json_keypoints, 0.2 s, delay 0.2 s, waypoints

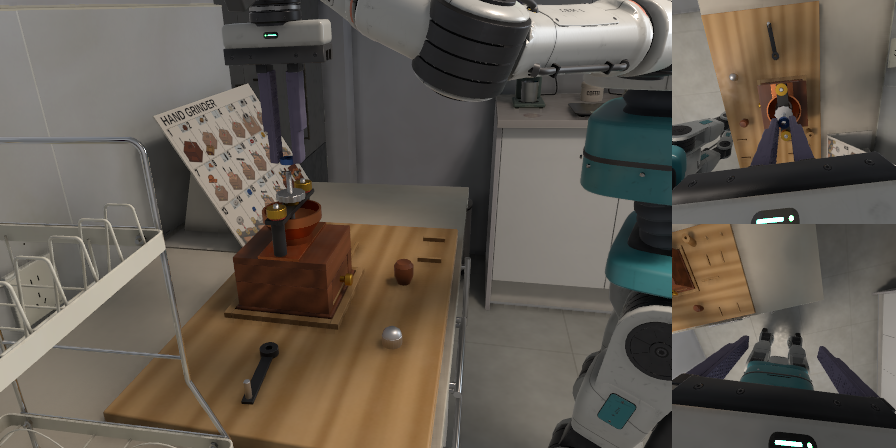R 305 7 347, 0 0 -100, 0 -100 0, 128. L 429 480 238, 0 0 -100, 92 40 0, 20. Base. Camera -36 998 415, 56 -74 -38, -81 -58 -5
{"right": {"points": [304.9, 6.6, 467.1, 304.9, 80.7, 347.1, 304.9, -67.3, 347.0]}, "left": {"points": [428.4, 480.0, 358.0, 447.0, 487.9, 238.0, 410.3, 472.1, 237.9]}, "base": [0.0, 0.0, 0.000]}

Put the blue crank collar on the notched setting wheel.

{"right": {"points": [304.9, 6.6, 467.1, 304.9, 80.6, 347.1, 304.8, -67.4, 347.0]}, "left": {"points": [428.0, 481.8, 346.0, 436.7, 485.5, 225.9, 418.3, 477.7, 226.0]}, "base": [-0.1, 0.0, 0.000]}
